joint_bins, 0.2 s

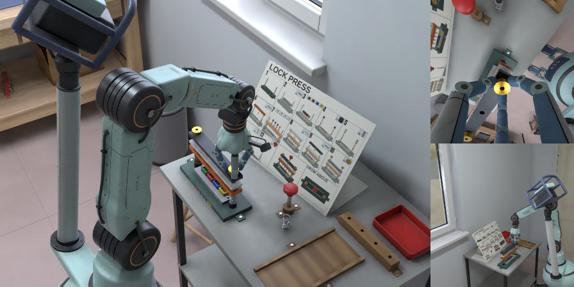R joints -11 -9 120 -3 58 -163, 323 58 964, 0 0 -100, -100 9 0, 24, tips 0 -19 147, 17 9 147, -17 10 146. Torso joints 149. Base. Camera -353 -783 1990, 45 61 -65, 81 -59 0

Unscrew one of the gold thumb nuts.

127 128 128 127 128 194 45 128 122 130 135 132 131 121 132 130 128 128 128 128
